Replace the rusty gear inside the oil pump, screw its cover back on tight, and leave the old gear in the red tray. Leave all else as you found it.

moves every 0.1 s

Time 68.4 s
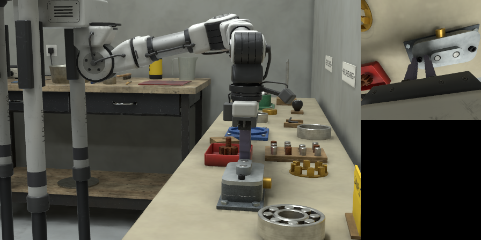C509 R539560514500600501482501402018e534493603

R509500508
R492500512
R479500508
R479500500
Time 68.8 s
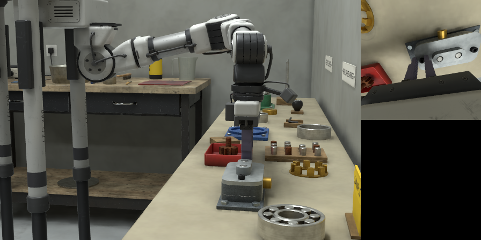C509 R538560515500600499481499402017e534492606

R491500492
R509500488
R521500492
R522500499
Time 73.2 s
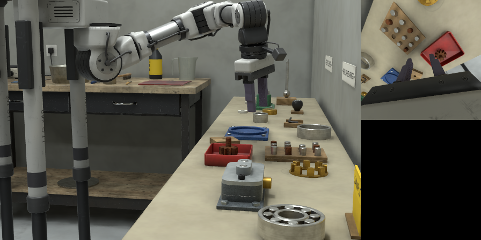C509 R555540579511599512434517427044e523481657

R521500566504516497500
R522500566504516496500
R522500565503516496500
R521499565503517496500
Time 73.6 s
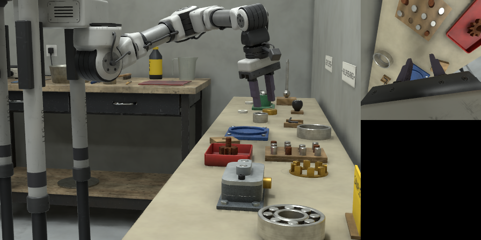C509 R564540606520597513420524445044e511483676

R521499565503517496500e464513540
R522499565503517495500
R522500565503516495500
R522499565502516495500
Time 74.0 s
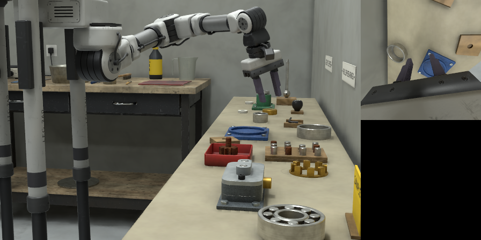C509 R572540633528595511411531465044e496488692

R522499564502516495500
R522499564502517495500
R522499564502517495500
R522499564501517494500
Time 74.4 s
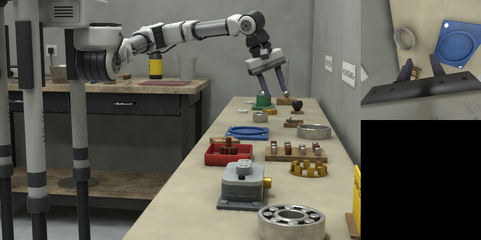C509 R580540656536593506408536485044e483495701

R522499564500516494500
R521499564500516494500
R521498564501516495500
R521499564501517495500
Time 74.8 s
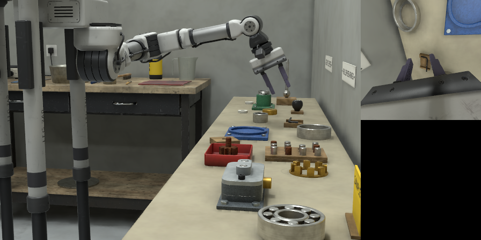C509 R590539685543590496410544508044e477503704

R522499564500517495500
R521503561499516494500
R516520547500512495500
R511538531500508497500
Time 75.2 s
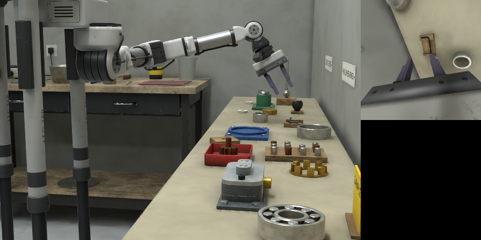C509 R597544707547587486417549524044e481510703

R506542515
R502533505
R500518500
hold
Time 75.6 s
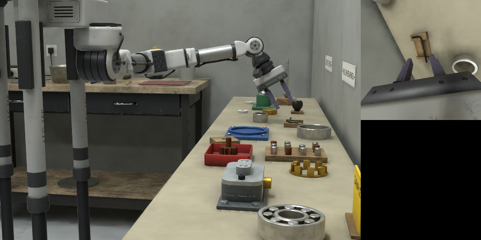C509 R598556710547587485417550526044e481517703

hold
R500500500500501500500
hold
hold
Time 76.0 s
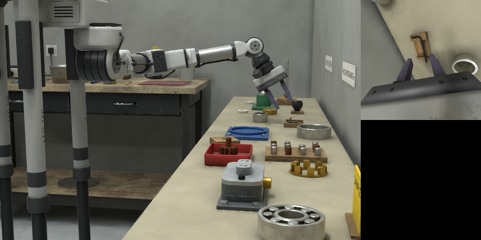C509 R598556710547587485417550527044e482517703

hold
R502508497500499500469
R503517495
R504522493
R504520494
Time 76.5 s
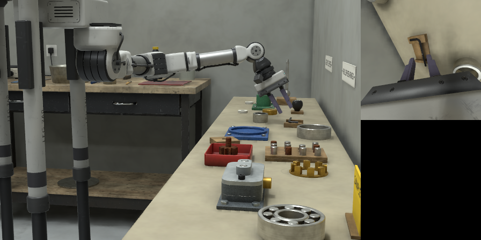C509 R599561708547587485417550526023e482520703

R504515495
R504511498
R504508499
R504508499
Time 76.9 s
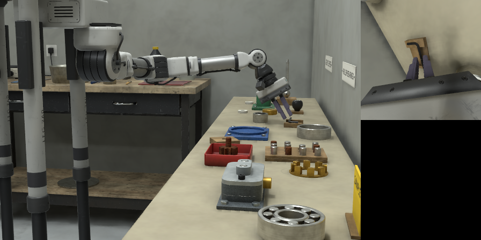C509 R600566707547587485417550526013e483522702

R504507499
R504507499
R503505499
hold
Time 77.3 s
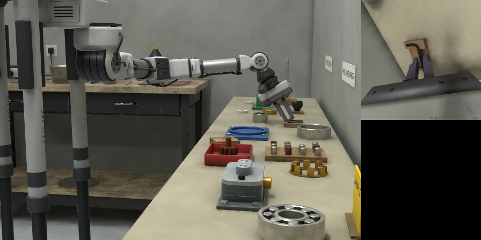C509 R602569706547587485417550526013e485523701

R500500500
hold
hold
R500500500500500499487
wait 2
